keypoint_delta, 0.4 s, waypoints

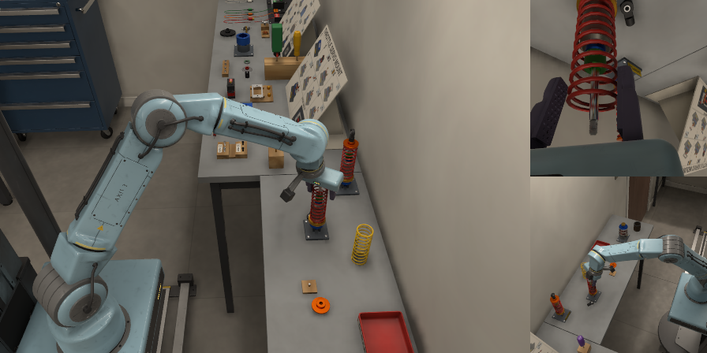R 113 764 804, 13 97 23, -88 1 48, 50. Camera 918, -1 67 74, 100 1 0

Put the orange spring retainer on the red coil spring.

R497456501500500500498501497
